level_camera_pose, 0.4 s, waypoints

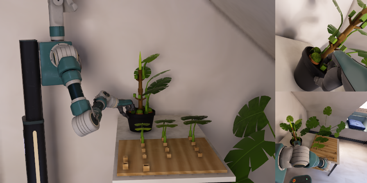R -52 491 1905, 39 87 29, 70 -49 52, 19, tips 17 28 123, 15 78 123, 7 44 64, -10 41 57, -22 41 52. Base. Camera 594, 0 19 98, 100 2 0
R487623726539587529570451552019t500500500i500500500m500500500r500500500l500500500 B500500500

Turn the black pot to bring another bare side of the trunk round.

R493620720530586540552450569004t505549470i510443471m500500499r499501499l500499500
